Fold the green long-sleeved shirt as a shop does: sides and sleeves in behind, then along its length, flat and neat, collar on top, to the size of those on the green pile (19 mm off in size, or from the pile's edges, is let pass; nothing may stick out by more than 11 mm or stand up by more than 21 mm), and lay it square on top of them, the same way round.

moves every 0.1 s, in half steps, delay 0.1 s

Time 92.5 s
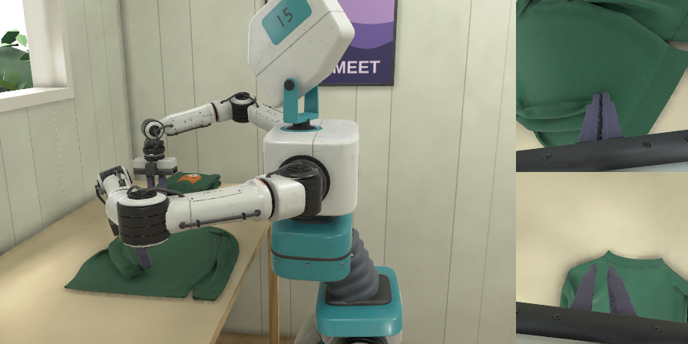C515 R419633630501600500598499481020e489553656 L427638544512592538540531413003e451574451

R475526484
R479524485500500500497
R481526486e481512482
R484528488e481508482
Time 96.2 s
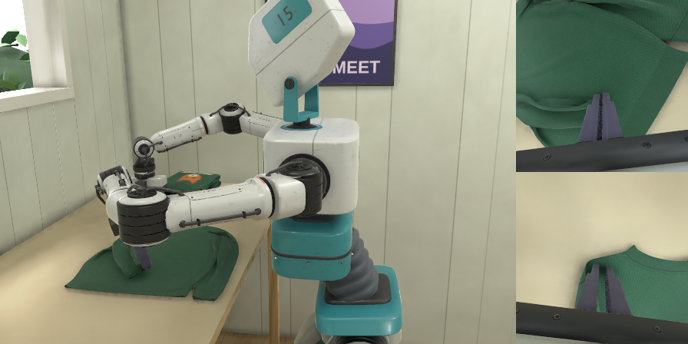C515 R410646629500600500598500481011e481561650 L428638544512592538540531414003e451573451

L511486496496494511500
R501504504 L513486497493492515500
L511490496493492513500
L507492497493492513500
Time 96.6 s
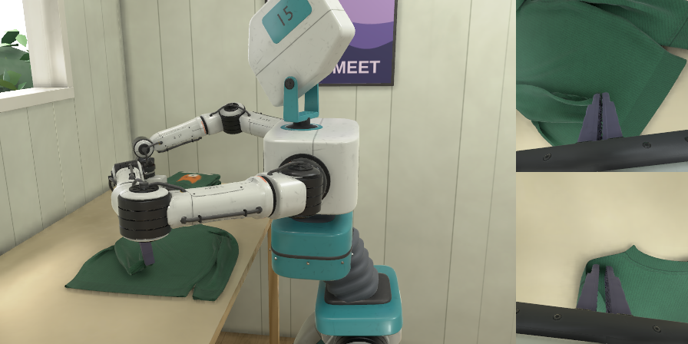C515 R410646629500600500598500481011e481561650 L430635544502594535541531414003e452571449

L501496496494492511500
L500500498496494507500
L500504498
L497508495500498500500
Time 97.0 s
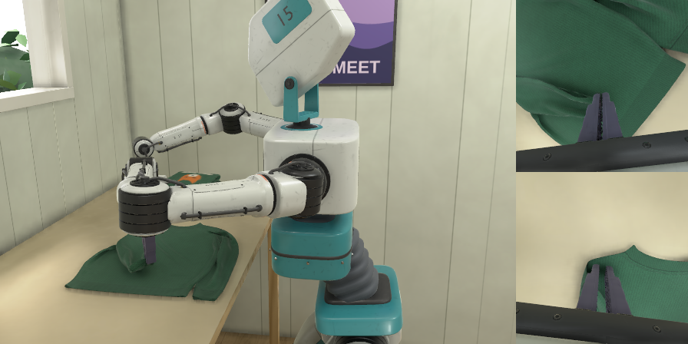C515 R410646629500600500598500481011e481561650 L431635543493595531544531416003e452568449

L497512493
L496514491500498500500
L496518491
L494522490500498500500
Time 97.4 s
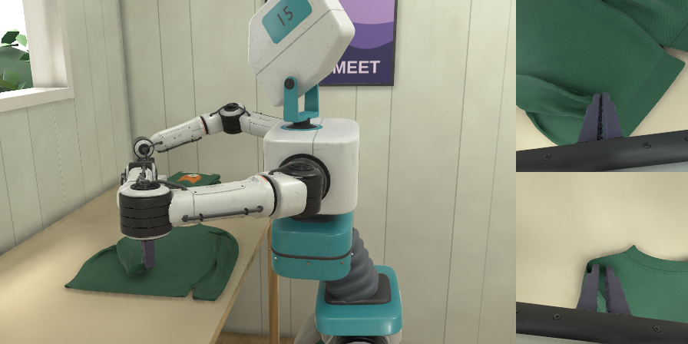C515 R410646629500600500598500481011e481561650 L430637541493595531545531416003e453569448

L494524490
L495516493500498500500
hold
hold
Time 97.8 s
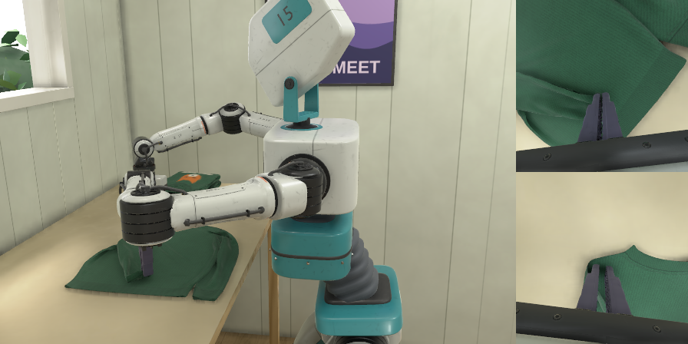C515 R410646629500600500598500481011e481561650 L429641539493595531546531417003e454572446

hold
L500500502494502499513
L502498502486502497530
L502498502484502499500
L500498500484502499540
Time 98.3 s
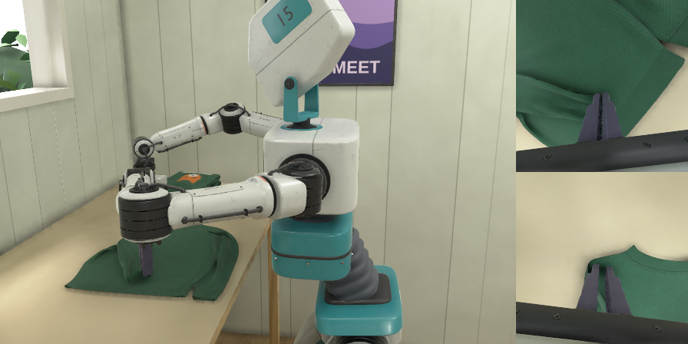C515 R410646629500600500598500481011e481561650 L429641540494596528546528416003e452571449

L498498498484502497532
L498500500484502497514
L494506501482502496500
L488512499482504496500
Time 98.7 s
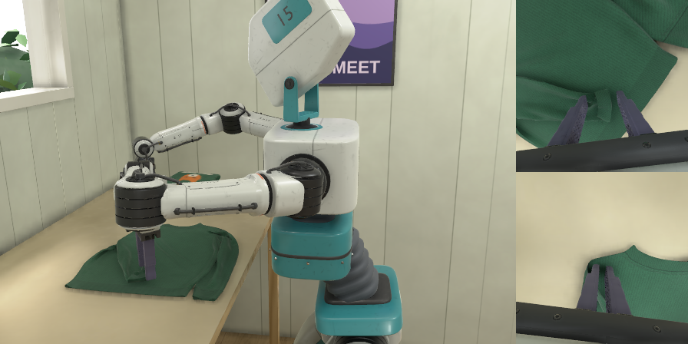C515 R410646629500600500598500481011e481561650 L429641539496599515545515412053e448568457

L486516499482506496500
L486514497482506496500
L493508494490504500500
L500502490498502502503
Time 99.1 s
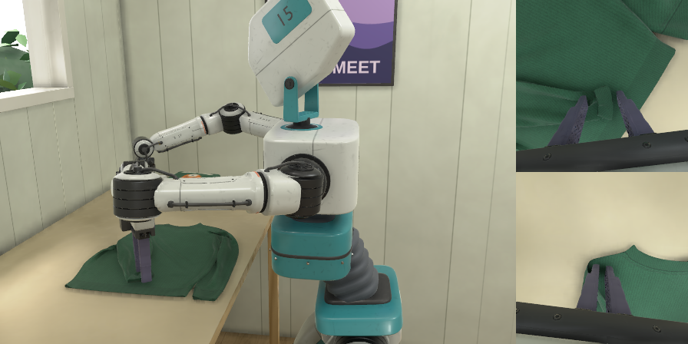C515 R410646629500600500598500481011e481561650 L426644539500600501542501409053e445568466

L507500479
L508500471500500500500e510490473
L511502468e511492470
L514500464
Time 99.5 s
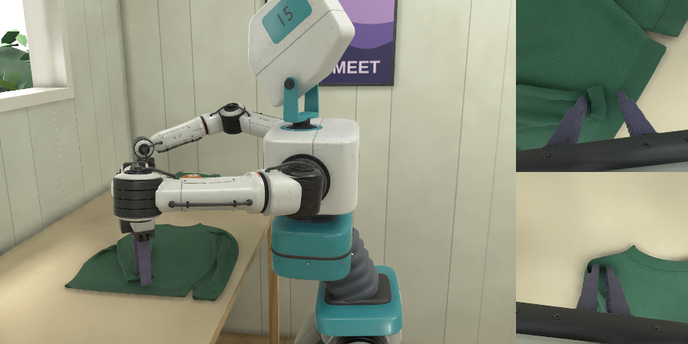C515 R410646629500600500598500481011e481561650 L427644536499600500541500409057e446567463

L514500462
L516502463
L517500469
L517500477498500500495
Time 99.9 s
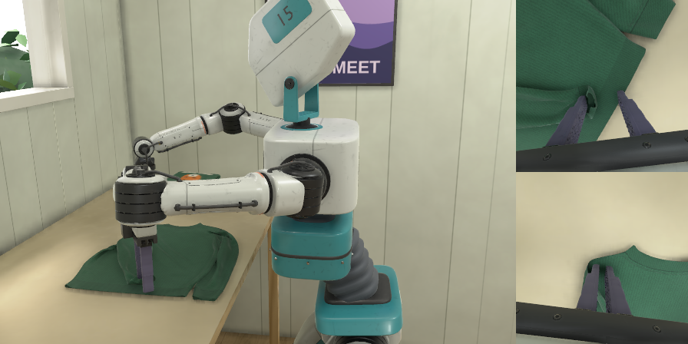C515 R410646629500600500598500481011e481561650 L430644527499600500541501409057e450567454

R503498503 L518494483498504500500
R505490503 L519488486500510498492
R509474504 L519478488500512498500
R514462503 L521470490500510500496
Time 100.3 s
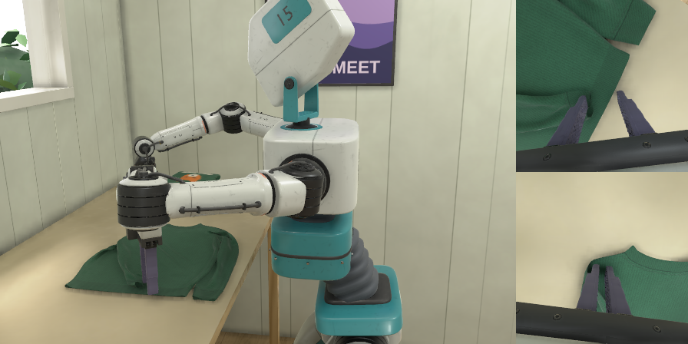C515 R411645630500600500598500481011e481560650 L435643522500600500537500407048e452566450

R516454501 L522462491500510500500
R520448502 L522456491500512500496
R520444504 L522452492498512500500
R518448504 L522454494498510500500e508476493
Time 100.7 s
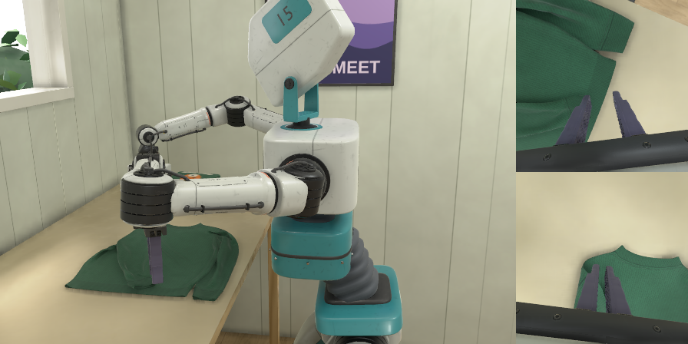C515 R415636630500600500598500481011e485555653 L439635520499600500529501404040e454563446

R512470503 L515472497500506498500e507480495
L504492499500502498500
hold
R500500500
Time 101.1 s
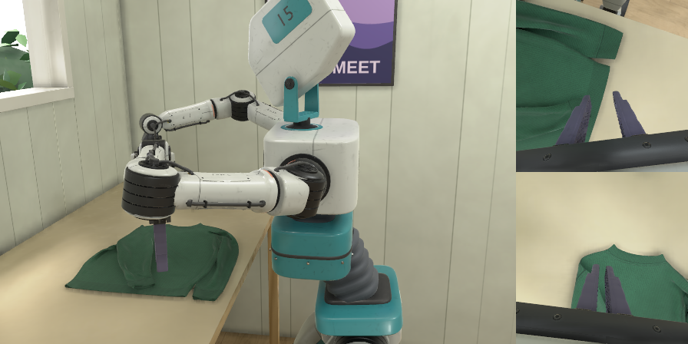C515 R417628631499600500598501481011e488551655 L442628519499600500524500403040e456559445

R499500496502496500510 L500500500500498500500
R491500484504484501500 L487500503500492500500
R484500472504470501520 L472498504500484500500
R479502467506464501500 L468498505500480500500
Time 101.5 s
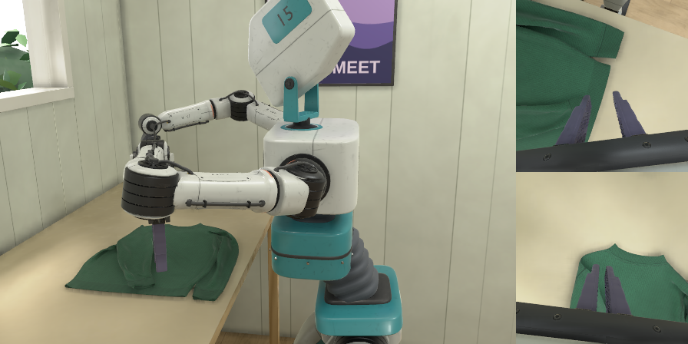C515 R417628629499600501599501487011e487551654 L441628520500600500527500404040e455560446

R479502467506464501520 L468498505500480500500
R480502467506464501500 L468496505500482500500
R482502470505464503509 L468496505500482500497
R483502474505464503500e488494479 L468496505500480502497
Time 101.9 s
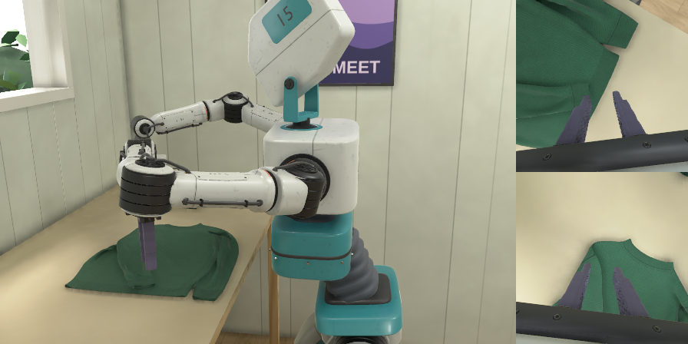C515 R412629622498600505599501515042e482552648 L434627521500600500541500409040e454560448

R485502474506464501510 L470498506500480502500
R485502474506464501500 L468498505500480500500
R485502476503464503510 L468498505500480500500
R486502481503464503500 L468496507500482502500
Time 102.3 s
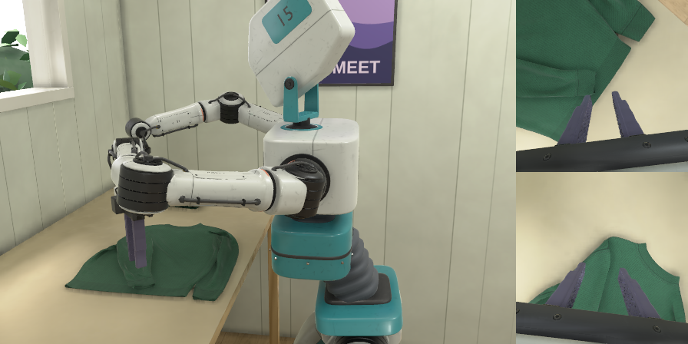C515 R409629617495600508592502538061e479551643 L428627522500600500553500415037e452559451

R490504481506464501510 L468496507500482502500
R489504483506464501500 L468498505500480500500
R491504486505464503509 L468498505500480500500e495492515
R494504489505464503500 L468496507500480502500
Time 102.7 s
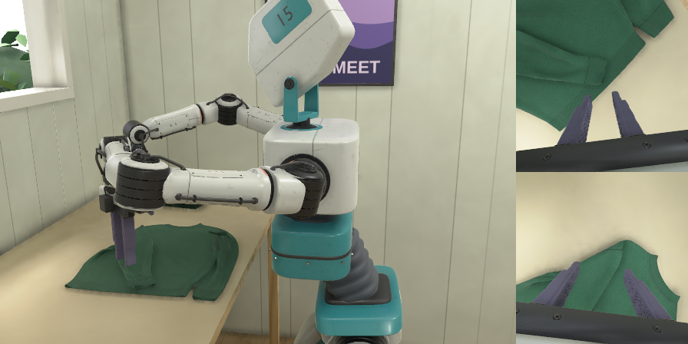C515 R406630612491599510578501563080e478552641 L421626523500600499565500424037e450559455

R494506490505464503508 L470496508502482502500
R495510493503468503500 L468498505502482500500
R495514493503472505508 L468496505500480500500
R497518493501472504500 L470496508500480500500
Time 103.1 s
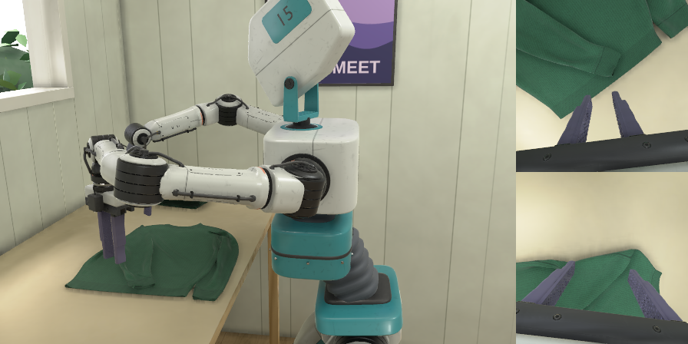C515 R405631610486598511557500582097e478553642 L414626524500600500576500435037e449559459

R497522495501472504507 L470498508500482502500
R497526495503472505500 L468498505500482502500
R497528495503472505508 L468496505500480500497
R497526495501474504500 L468496505500480500500
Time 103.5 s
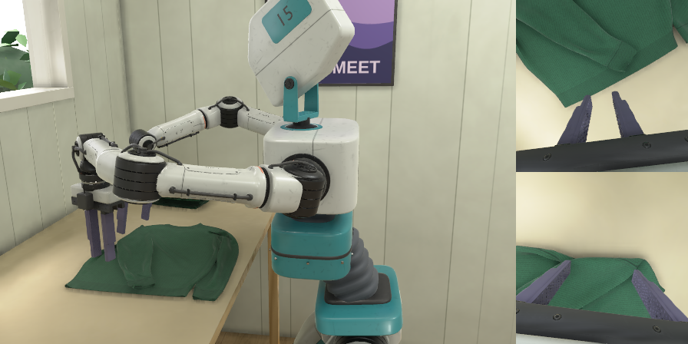C515 R404636608479598508535499594112e479555644 L406625526500600500586500448037e447559464

R498522498501476504500 L468498505500482502500
R500518500501484504500 L468498505500480502500
R500516500 L468496505500480500500
R500514500 L468496505500480500500e496494528
